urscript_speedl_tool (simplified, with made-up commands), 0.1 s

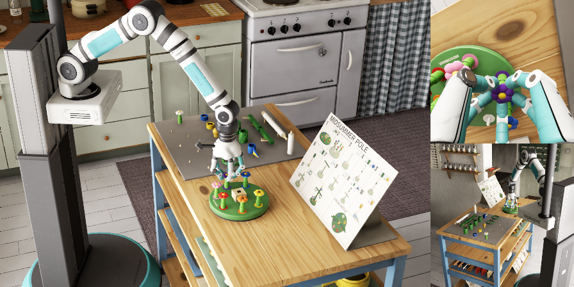R 32 1195 1834, 0 100 0, 84 0 54, 27, tips 0 -21 144, 20 -7 144, 12 18 144, -13 18 144, -21 -7 144. Base. Camera 2073, 0 50 86, 100 1 0

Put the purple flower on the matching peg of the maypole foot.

speedl(in_tool([0.001, 0.000, 0.004, 0.00, 0.00, 0.00]), a=5)
rq_move(231)
set_thumb([0.000, -0.051, 0.025])
set_index([0.076, -0.030, 0.041])
set_middle([0.041, 0.075, 0.040])
set_ring([-0.050, 0.071, 0.041])
set_little([-0.081, -0.035, 0.041])
set_base([0.000, 0.000, 0.00])
